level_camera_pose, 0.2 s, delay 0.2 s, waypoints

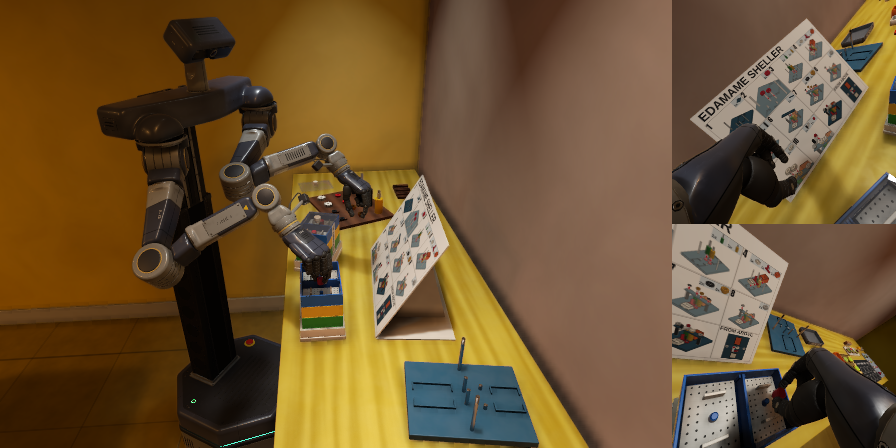R -52 626 917, 12 99 -6, 80 -13 -58, 4, tips 15 34 124, 16 60 125, 7 45 63, -10 43 56, -22 42 51. L 56 618 1262, 3 99 -13, -88 9 46, 11, tips 15 -28 124, 15 -66 125, 6 -44 73, -10 -40 65, -21 -39 59. Base. Camera 795, -1 46 89, 100 2 0
R487656479512599494580487442004t500500500i500500500m500500500r500500500l500500500 L514655565503599487412509546011t500500500i500500500m500500500r500500500l500500500 B500500500

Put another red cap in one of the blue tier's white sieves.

R487661480512599494580487442000t501511496i501490497m500499501l501500501 L526660586506599489423512563015t500503501i499497501m500500501r500500501l500501501
